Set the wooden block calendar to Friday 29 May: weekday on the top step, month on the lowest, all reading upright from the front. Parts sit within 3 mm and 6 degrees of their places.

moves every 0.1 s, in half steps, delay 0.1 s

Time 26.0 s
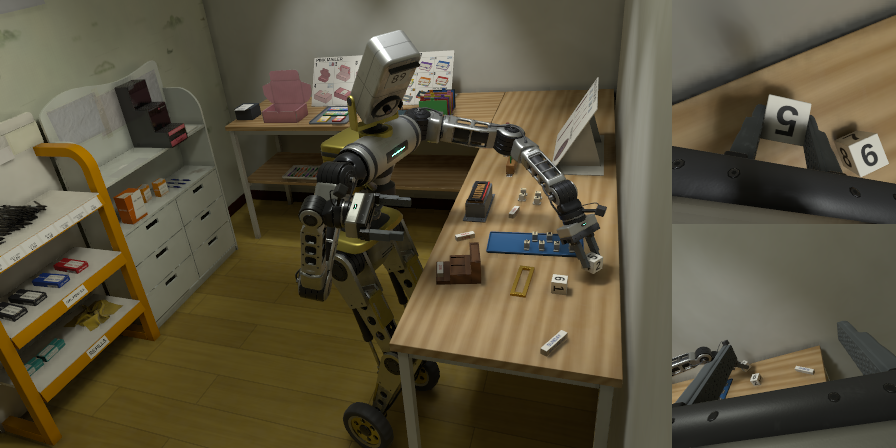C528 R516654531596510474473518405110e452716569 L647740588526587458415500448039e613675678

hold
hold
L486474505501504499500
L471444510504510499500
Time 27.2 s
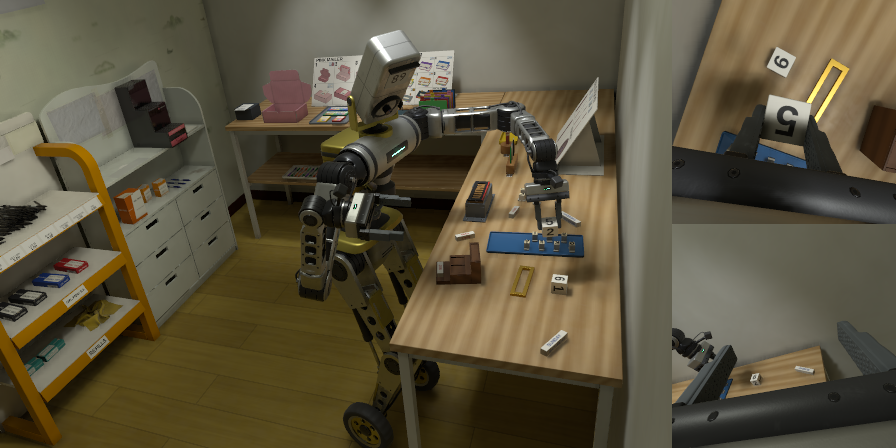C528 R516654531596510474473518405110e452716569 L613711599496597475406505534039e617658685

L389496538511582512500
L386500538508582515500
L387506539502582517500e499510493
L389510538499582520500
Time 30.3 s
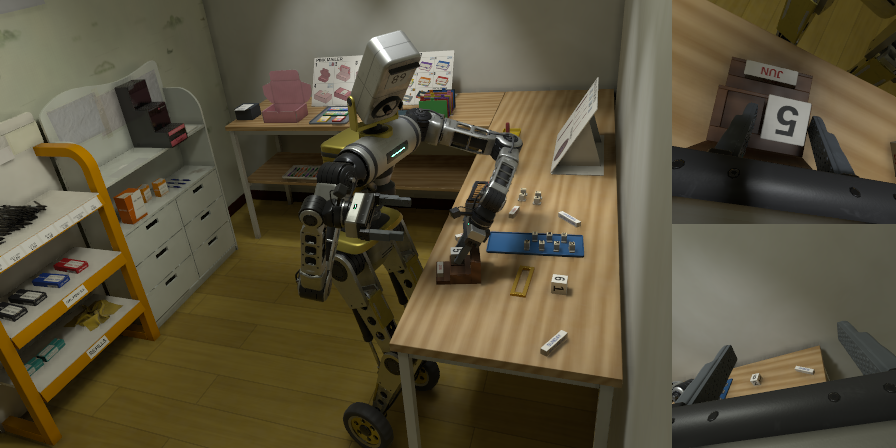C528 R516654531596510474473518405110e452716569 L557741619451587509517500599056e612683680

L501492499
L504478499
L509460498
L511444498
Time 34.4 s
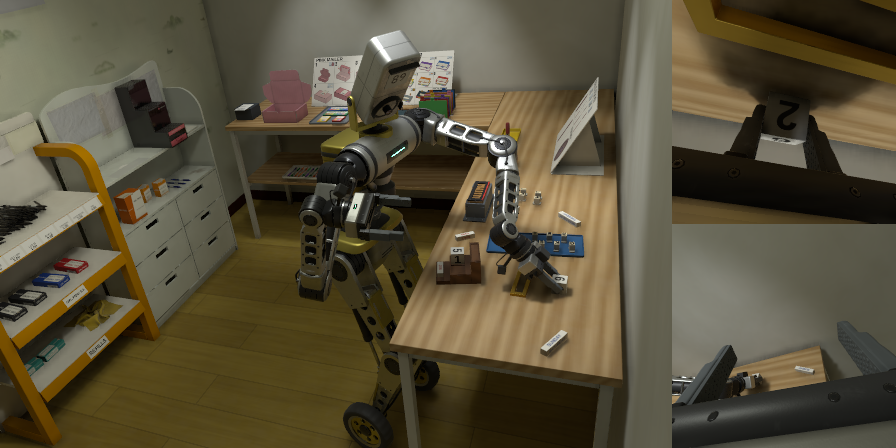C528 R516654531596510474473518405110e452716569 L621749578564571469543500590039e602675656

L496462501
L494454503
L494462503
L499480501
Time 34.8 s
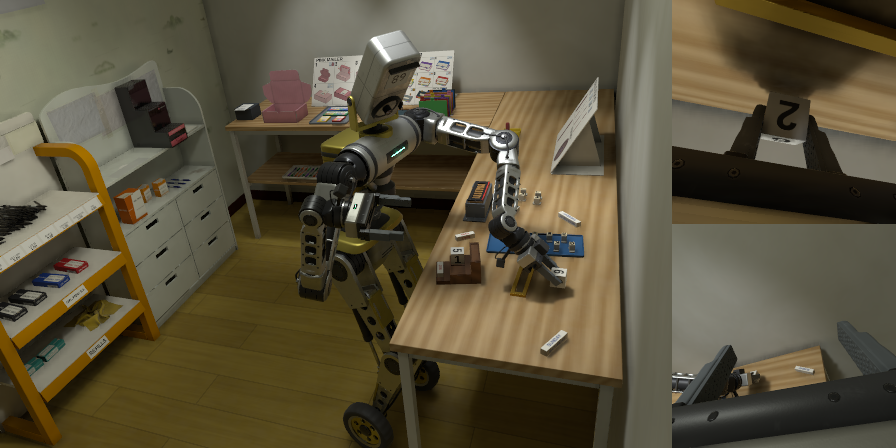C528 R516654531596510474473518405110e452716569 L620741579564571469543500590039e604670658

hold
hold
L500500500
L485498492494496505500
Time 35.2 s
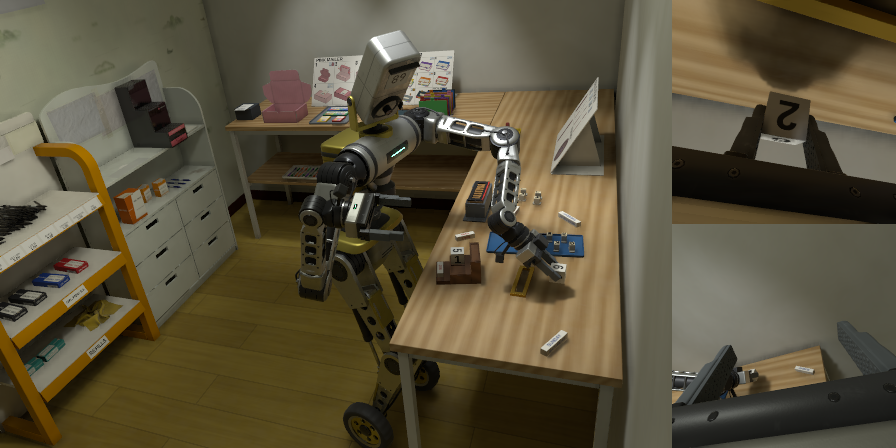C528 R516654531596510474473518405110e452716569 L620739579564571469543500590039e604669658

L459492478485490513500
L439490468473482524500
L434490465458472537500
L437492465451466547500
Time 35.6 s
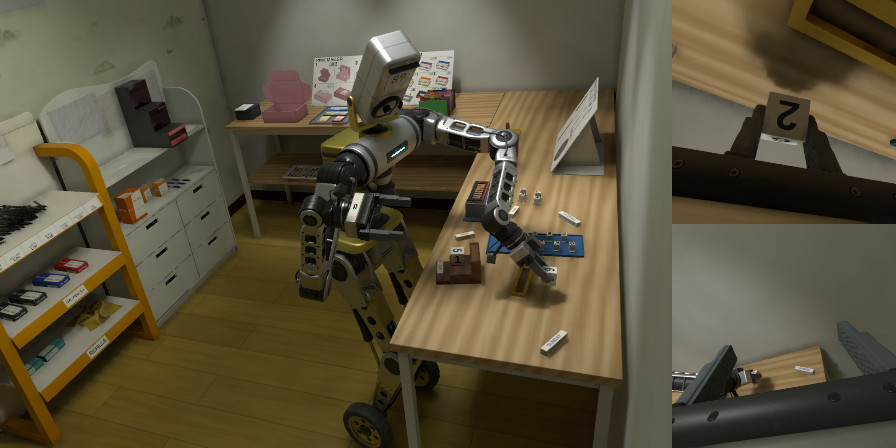C528 R515654531596510474473518405110e452716569 L609738573555575463528525593039e603672656

L441494467449462554500
L440496466450458558500
L440496466454456560500
L438498467460458563500
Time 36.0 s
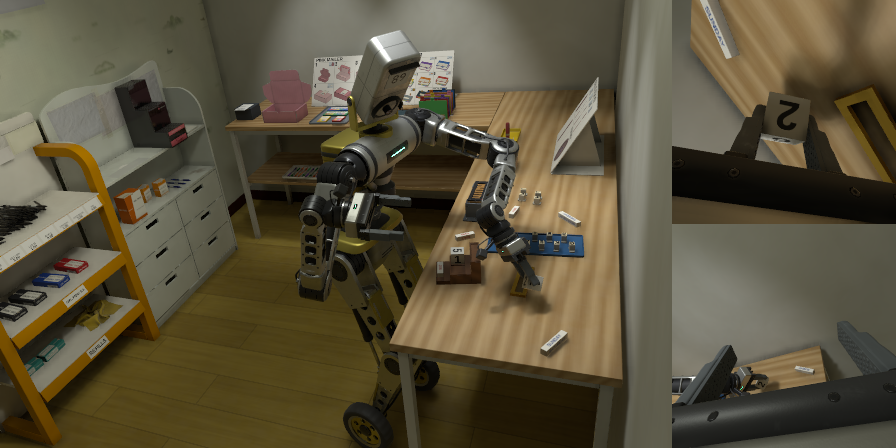C528 R516654531596510474473518405110e452716569 L596736565536578449481559578039e602681659

L437500468464458567500
L438502467468458569500
L438504467472458571500
L437506468476458572500
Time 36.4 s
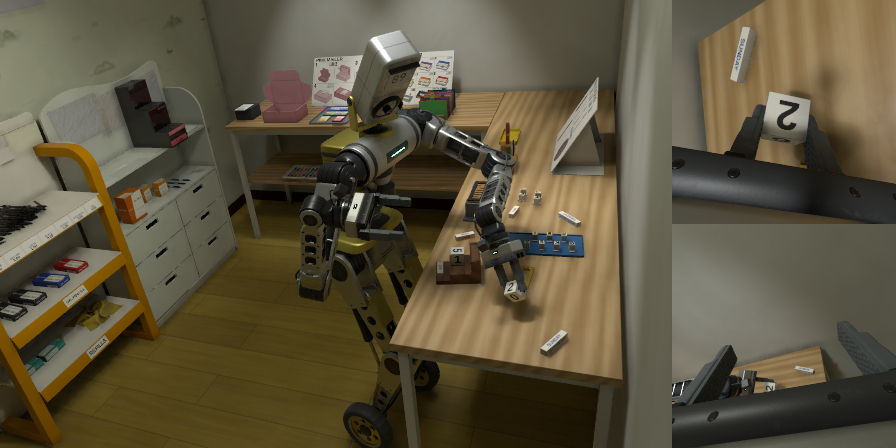C528 R516654531596510474473518405110e452716569 L582737558513577438430551549039e598692661

L438508470482458573500
L438512470488464570500
L437518468491470562500
L446528473496478544500
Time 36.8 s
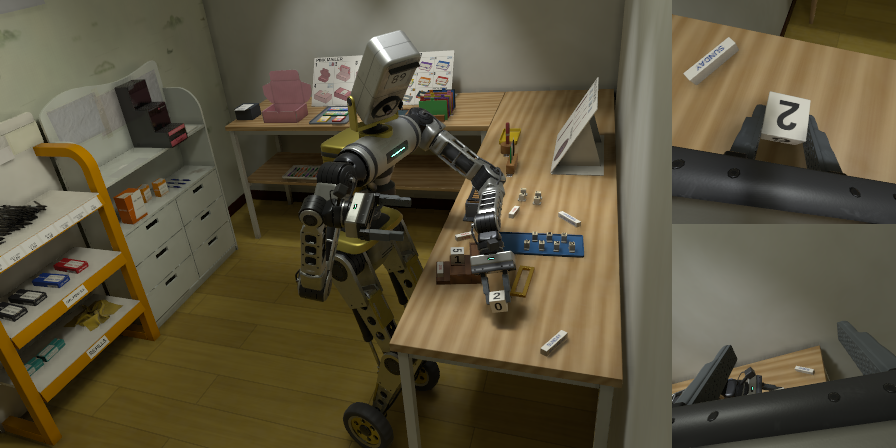C528 R516654531596510474473518405110e452716569 L568740551492572431403510522039e589702660

L467538484499488523500
L489540494
L497534500
L500522500
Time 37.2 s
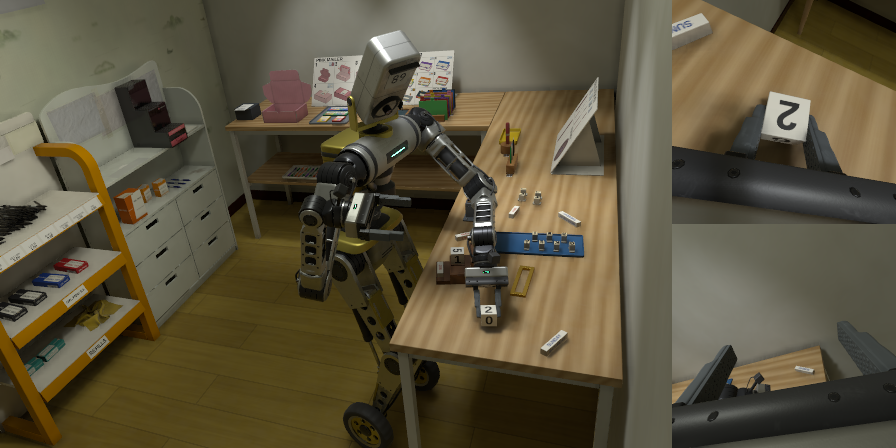C528 R516654531596510474473518405110e452716569 L564748549488571430401500517039e584706658

hold
L500502500500500500500
hold
hold
R519524507500500503460 L501500501500500500517
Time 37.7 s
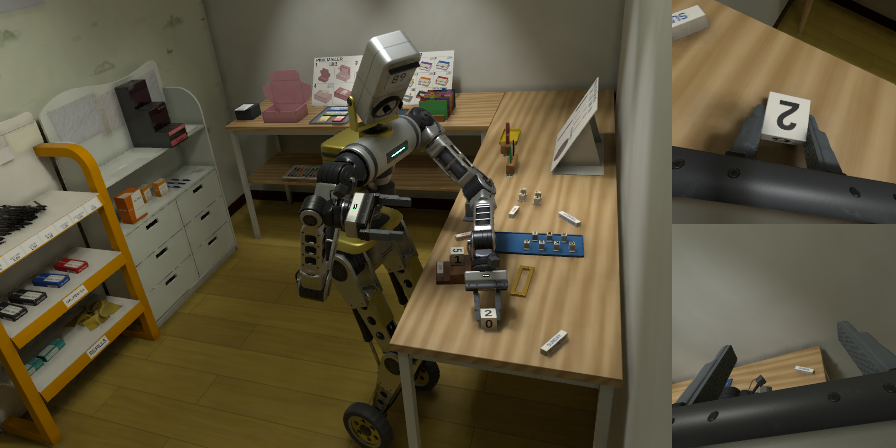C528 R516654531596510474473518405110e452716569 L564749549488571430401500517039e584706658

R542550516500500508460 L501496501
R557570524500498521471 L503482506
R562584527502496536500 L502462511
R566594529503496545500 L503442519
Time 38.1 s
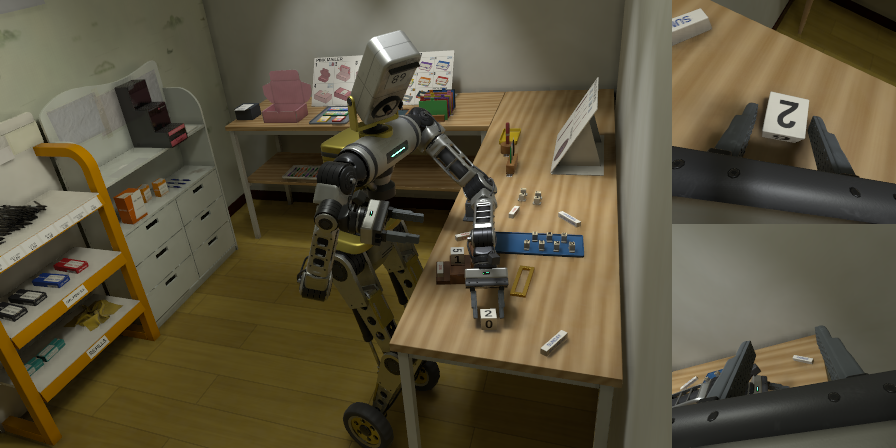C528 R525666534595521475472515405066e452719573 L564746550488571430401500517056e585706659

R566600532503494551500 L510428529500498500534
R565606533503492554500e491456451 L525430555503496497500
R562606530504490555500e510452440 L544438579507496493500
R558606529504490555500e530452435 L557452597512492489500
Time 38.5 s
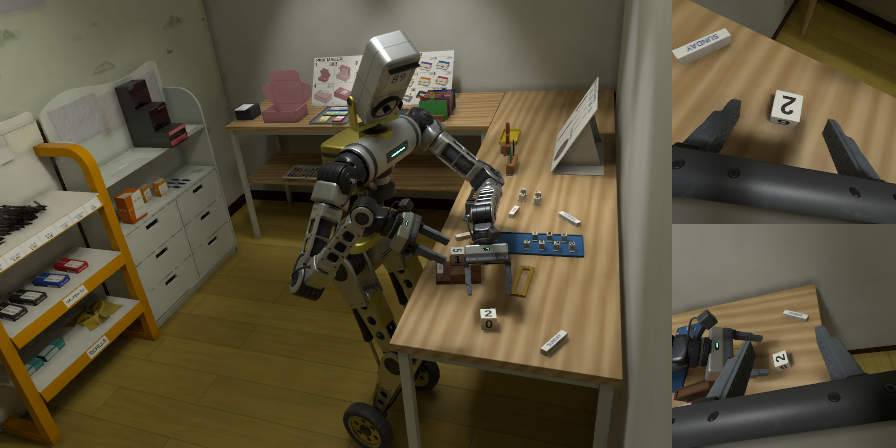C528 R541691542578560482474506404066e449709563 L570730562492572431401502514090e595702668

R554608527504490555500e553464442 L565466605516488485500
R552608528506488554500e577482457 L571474609517486482500
R551604527507488550500e591500475 L571474609518486481500
R547592525507492537500e578514494 L571476611519484483500
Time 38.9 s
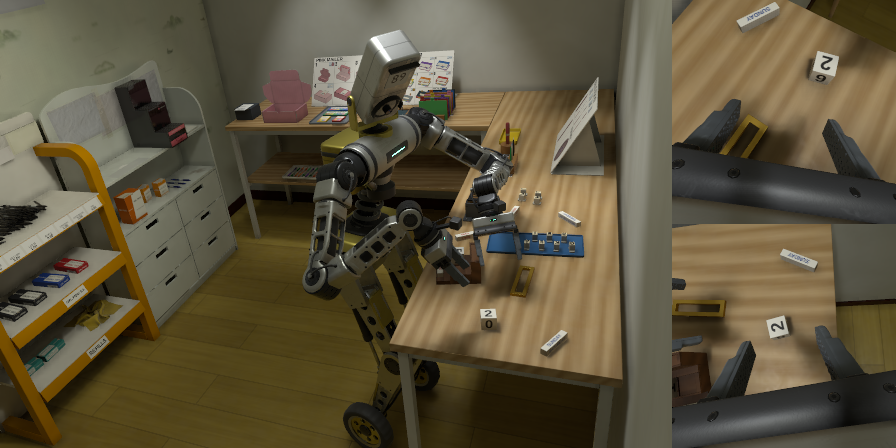C528 R553714548550586491481500402066e464705554 L584723585508580440401514505090e605697683

R540580521503494524500 L571478611519484483500
R529566511 L570482614519484483500
R520554504500500503500 L570486614519484483500
R508532500 L572490616518484481500
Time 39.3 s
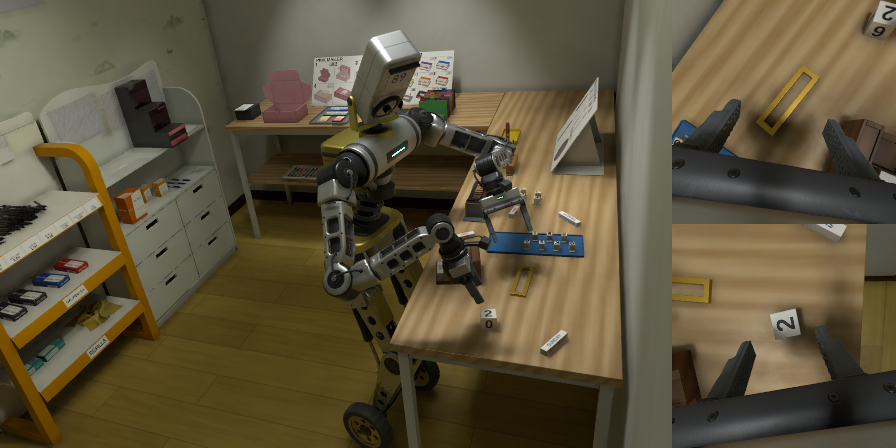C528 R560729551540591493483500401066e472709556 L599718610525585453404526496090e611690701

R503510500500500500500 L572494616518486481500
L572498616519486483500
L569498613518486484500
L564498604515488487500
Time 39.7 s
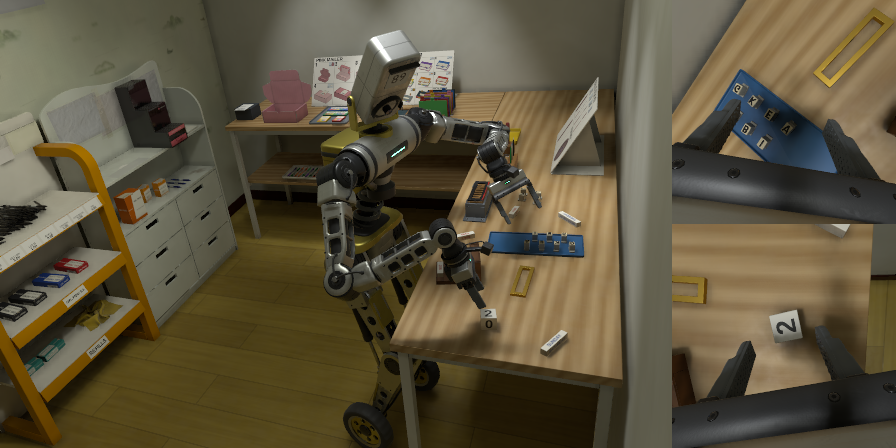C528 R560731551540591493483500401066e472709556 L615717634541585467409540490090e611683721

L556498592510492491500
L544498573506496495500
L533498554
L518500529
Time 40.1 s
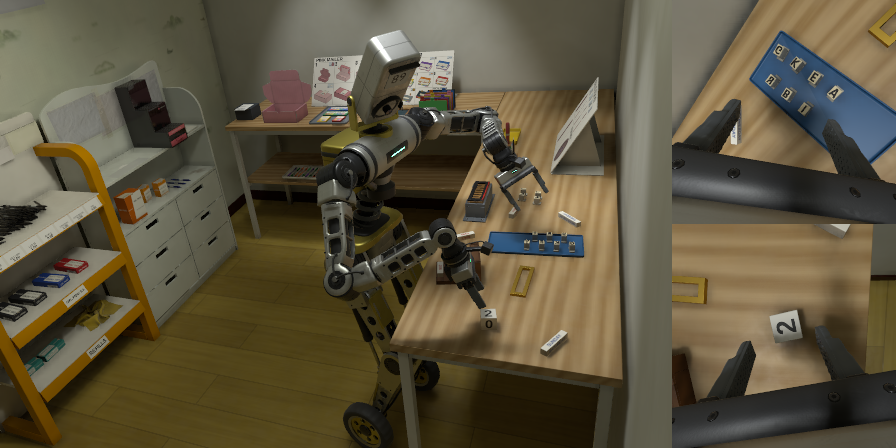C528 R560731551540591493483500401066e472709556 L625717651546585473411545489090e606675738

L507500510
hold
hold
R504522499
R507546496
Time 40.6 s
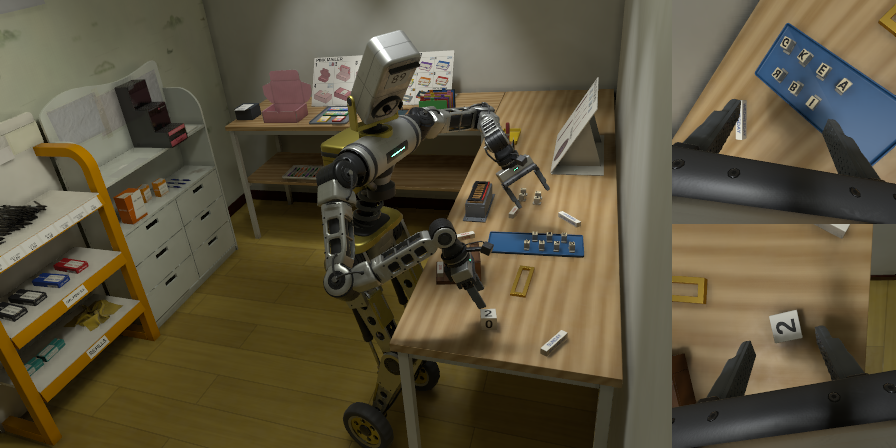C528 R560731551540591493483500401066e472710557 L626717652546585473411545489090e605674739

R509554498
R509546498
R507536499500498500500
R506524497
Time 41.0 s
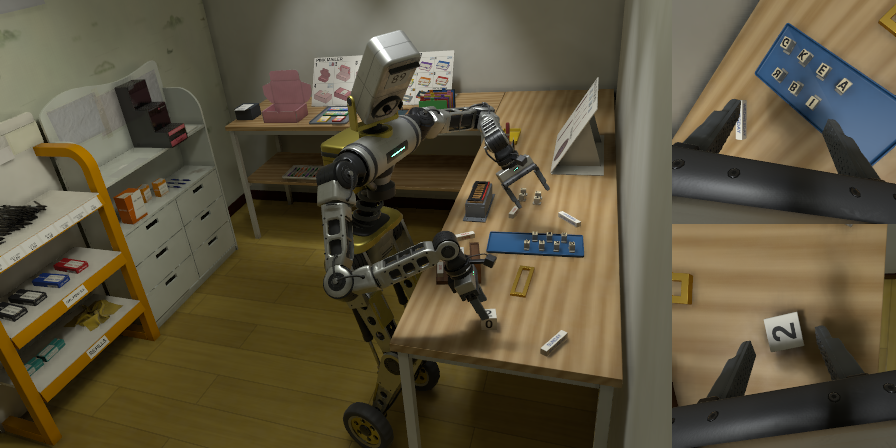C528 R562742550540591493483500401066e471712559 L626717652546585473411545489090e605674739

R504518499
R503516500
hold
R500502500
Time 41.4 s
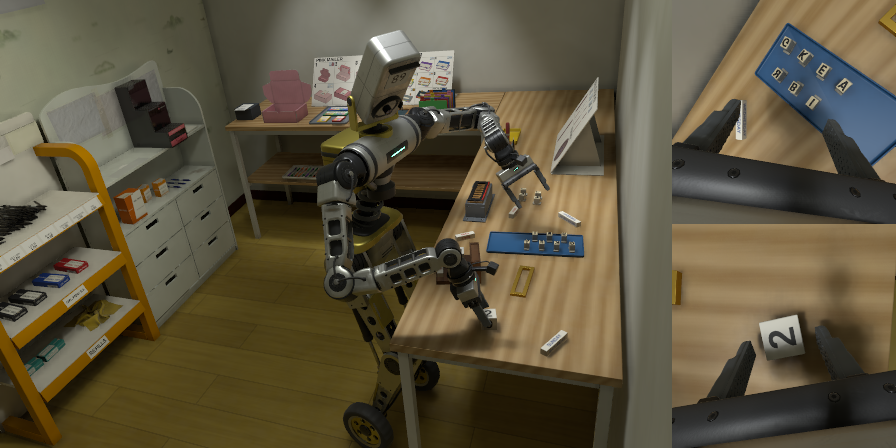C528 R563746550540591493484500401066e471713560 L626717652546585473411545489090e605674739

R500500500500500500460
R500500500500500500460
R500500500500500500460
R500500500500500500461
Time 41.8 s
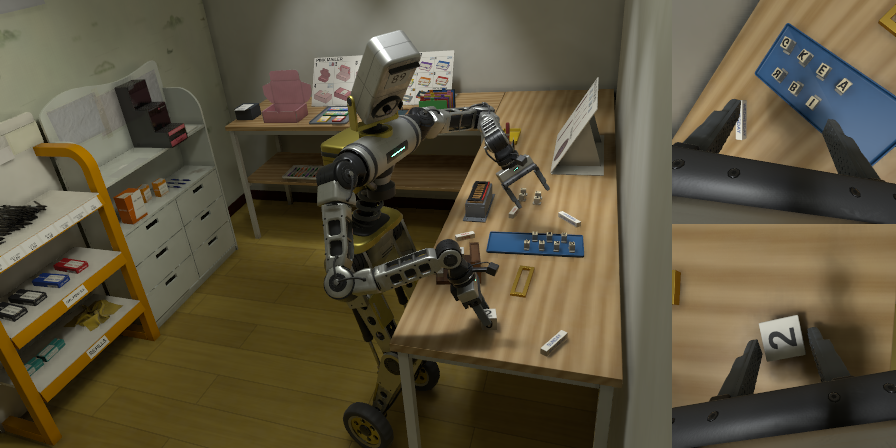C528 R563746550540591493484500401039e471713560 L626717652546585473411545489090e605674739

R500498500
R499486499
R497470500
R496456501e506494495
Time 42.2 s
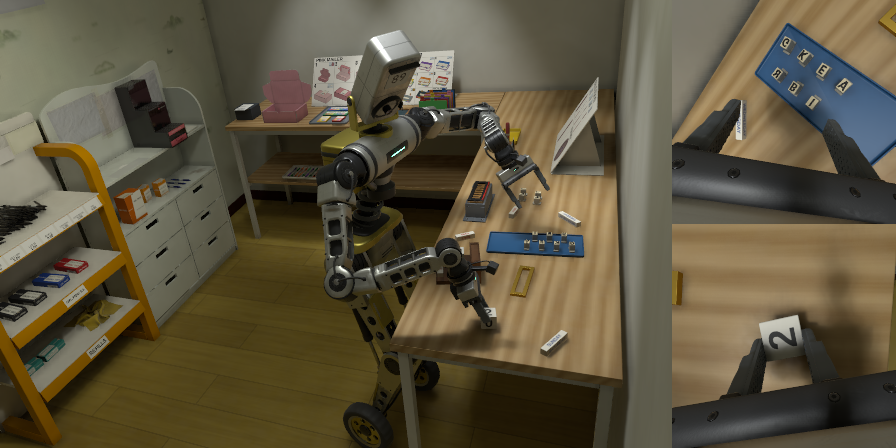C528 R563743550540591493484500401039e471712559 L626717652546585473411545489090e605674739

R496454501
R499470501
R500490500
hold
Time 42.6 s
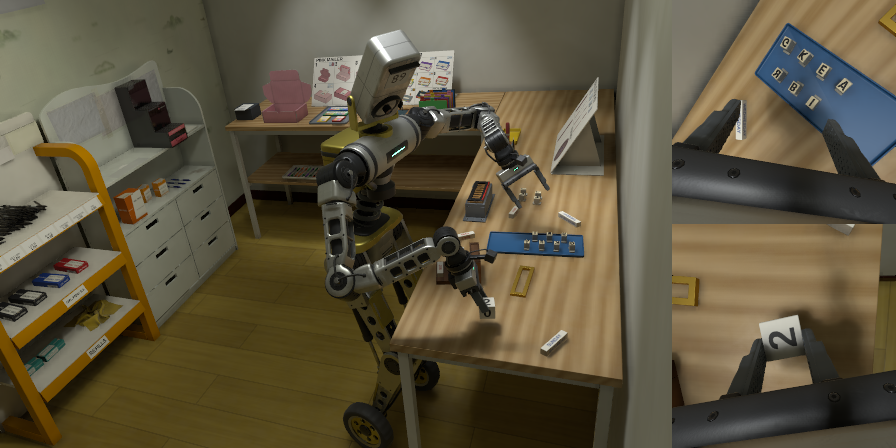C528 R562736550540591493484500401039e473711558 L626717652546585473411545489090e605674739

hold
R499474520499492501500
R495446542498478504500
R491434562497454511500
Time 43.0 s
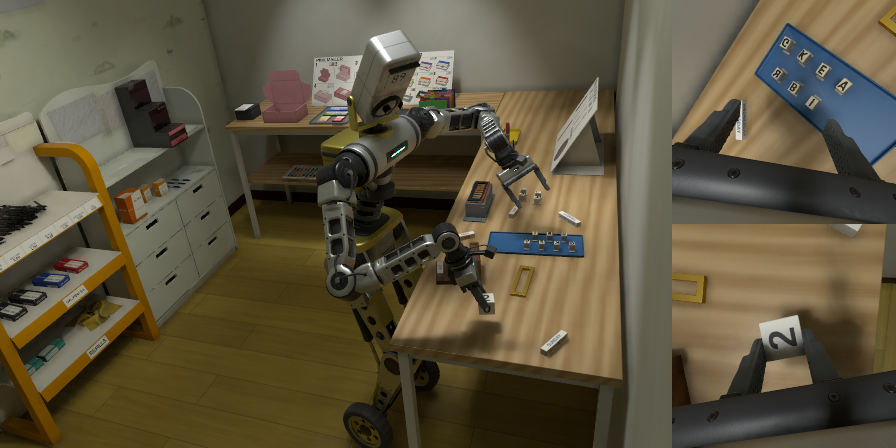C528 R562730555539592496491499400039e474709557 L626717652546585473411545489090e605674739

R490436576496430514500e541462468
R491444589498416513500e538442458
R488456600501412510500e536438459
R484478605504410507500e535458476
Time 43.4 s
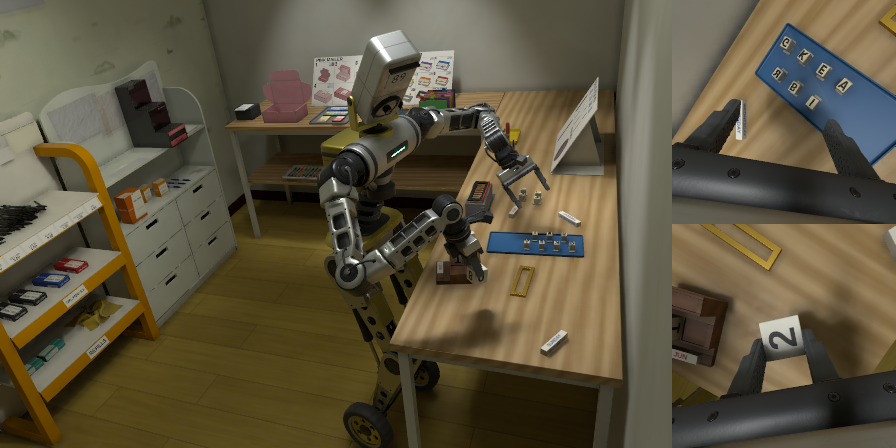C528 R560718573528595513547498412039e482699549 L626717652546585473411545489090e605674739

R486496610508408503500e537476491
R487512611511410498500e535490500
R486526607513414494500
R487544593513430494500
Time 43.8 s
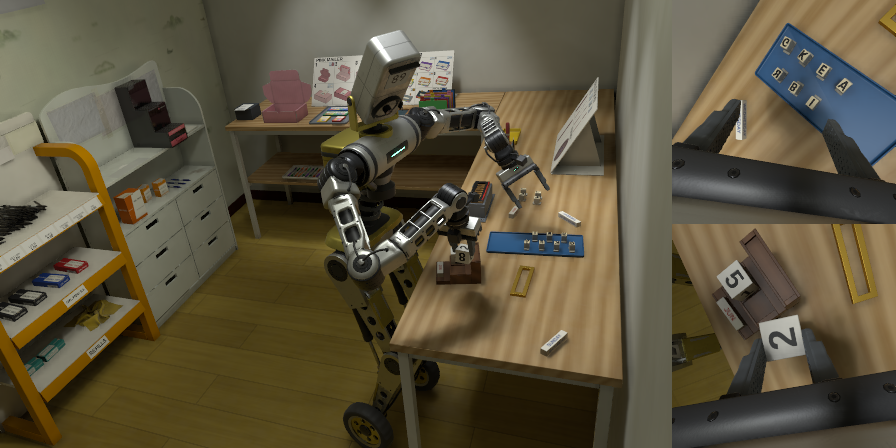C528 R557721597513593533592501460039e490697549 L626717652546585473411545489090e605674739

R492560575510450493500
R496564544506474495500
R498556515
R499534501
